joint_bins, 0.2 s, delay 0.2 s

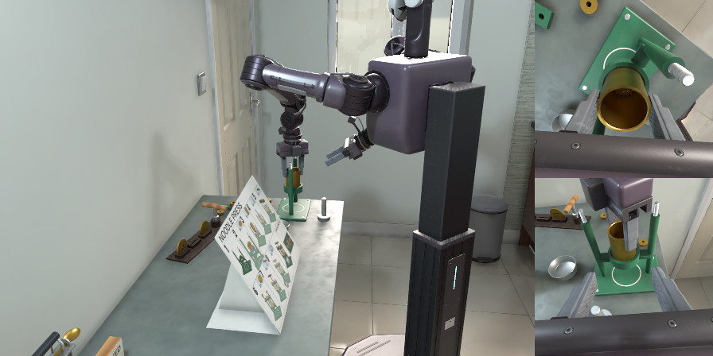R joints 105 8 -141 133 14 -61 -68, 345 95 215, 57 63 -53, 74 -67 0, 64. L joints 108 42 -127 111 -62 4 -38, 436 198 158, 0 0 -100, -24 -97 0, 54. Torso joints 852. Base. Camera -1018 1196 809, 80 -49 -36, -53 -85 -3

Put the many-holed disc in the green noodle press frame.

126 131 132 128 119 129 130 148 129 128 128 129 127 128 128 150 128 128 128 128
